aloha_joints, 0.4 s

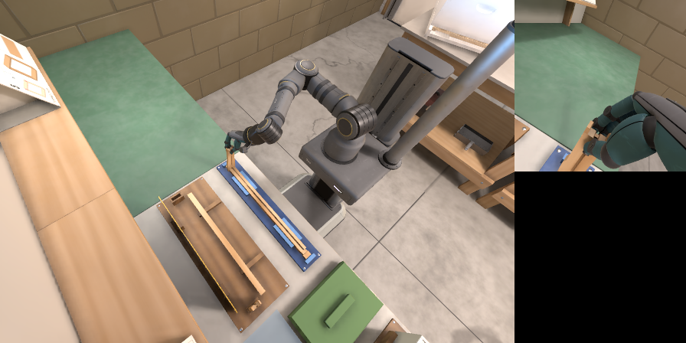R joints 98 87 93 129 -128 96 125, 414 -244 144, 34 -4 -94, -1 -100 4, 3, tips 13 31 104, 20 47 105, 6 47 105. Torso joints 576. Base. Camera 700 190 892, -36 -35 -87, -77 63 6
[1.712, 1.517, 1.630, 2.252, -2.240, 1.681, 2.187, 0.03, 0.013, 0.031, 0.104, 0.020, 0.047, 0.105, 0.006, 0.047, 0.105, 0.576, 0.000, 0.000, 0.000]

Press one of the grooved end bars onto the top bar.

[1.710, 1.526, 1.588, 2.249, -2.268, 1.661, 2.203, 0.00, 0.021, 0.074, 0.074, 0.015, 0.025, 0.092, 0.003, 0.023, 0.089, 0.576, 0.000, 0.000, 0.000]
